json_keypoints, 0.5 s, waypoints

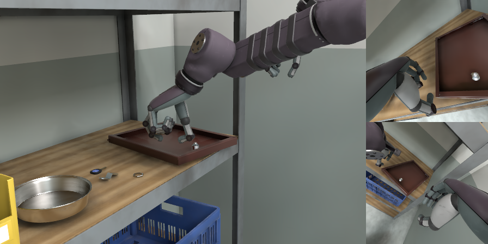R 521 -49 205, 0 0 -100, 100 0 0, 29, tips 15 20 139, 21 64 140, 4 64 140, -12 66 136, -27 68 121. L 699 213 56, 0 0 -100, -98 -21 0, 22, tips 15 -15 122, 15 -69 123, 7 -35 80, -9 -32 70, -22 -31 63. Camera 179 945 341, 53 -81 -25, -84 -55 -2
{"right": {"points": [521.7, -49.0, 324.9, 496.7, -49.0, 204.9, 546.1, -49.0, 204.8], "thumb": [15.2, 19.8, 139.2], "index": [21.0, 64.2, 140.4], "middle": [4.1, 64.2, 140.1], "ring": [-12.5, 65.6, 136.0], "little": [-27.2, 68.2, 120.9]}, "left": {"points": [699.1, 213.6, 176.2, 678.4, 208.9, 56.2, 719.3, 217.8, 56.1], "thumb": [14.9, -15.1, 121.6], "index": [15.1, -69.0, 122.9], "middle": [6.6, -34.9, 80.3], "ring": [-8.8, -32.3, 69.7], "little": [-22.4, -31.4, 62.7]}}

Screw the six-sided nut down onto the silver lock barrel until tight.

{"right": {"points": [521.4, -49.1, 324.9, 496.2, -49.1, 205.0, 546.2, -49.1, 204.9], "thumb": [14.8, 19.1, 139.3], "index": [21.0, 64.4, 140.5], "middle": [4.1, 63.7, 140.2], "ring": [-12.5, 65.5, 136.1], "little": [-27.3, 68.5, 120.8]}, "left": {"points": [719.4, 279.8, 173.0, 702.5, 272.0, 53.0, 735.9, 287.7, 53.0], "thumb": [14.9, -16.1, 121.8], "index": [15.2, -63.9, 122.6], "middle": [6.6, -34.9, 79.3], "ring": [-8.8, -32.3, 70.7], "little": [-22.4, -31.4, 61.7]}}
